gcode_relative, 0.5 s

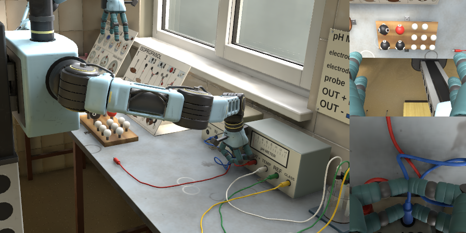R 611 -212 22, 19 0 -98, -1 100 0, 0, tips 19 -5 106, 19 5 106, -19 11 107, -19 -11 107. L 381 265 377, 0 0 -100, 0 -100 0, 112, tips 19 66 131, 19 -66 131, -19 -66 131, -19 66 131. Base. Camera -250 -1173 663, 50 79 -36, 85 -52 5

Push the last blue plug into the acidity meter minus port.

T1 G91 G1 X-0.4 Y0.1 Z0.4 A0.0 B0.0 C0.0 S27.7
T1 M100 (thumb) 0.0 -30.6 13.5
T1 M100 (index) 0.0 37.3 21.6
T1 M100 (middle) 0.0 31.9 21.7
T1 M100 (ring) 0.0 -32.3 21.5
T2 G91 G1 X-0.3 Y0.1 Z0.1
